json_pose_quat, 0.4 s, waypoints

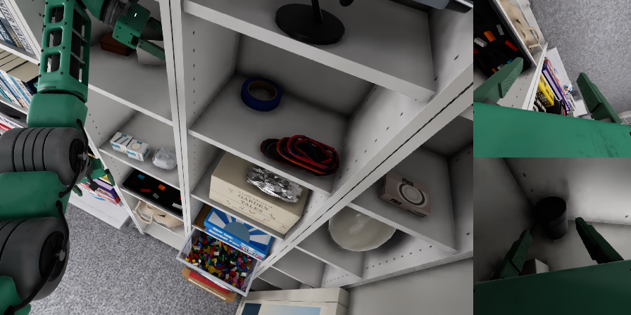R 649 -78 1487, 36 -82 -44, -91 -40 0, 83. L 378 139 973, 0 0 -100, -78 63 0, 104. Base. Camera 156 -420 1857, 57 14 -81, 41 -90 14
{"right": {"position": [0.649, -0.078, 1.487], "rotation": [0.289, 0.712, -0.463, 0.441], "gripper": 0.083}, "left": {"position": [0.378, 0.139, 0.973], "rotation": [0.000, -0.432, 0.902, -0.001], "gripper": 0.104}, "base": [0.000, 0.000, 0.000]}

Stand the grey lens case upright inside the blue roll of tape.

{"right": {"position": [0.673, -0.130, 1.470], "rotation": [0.287, 0.713, -0.462, 0.442]}}
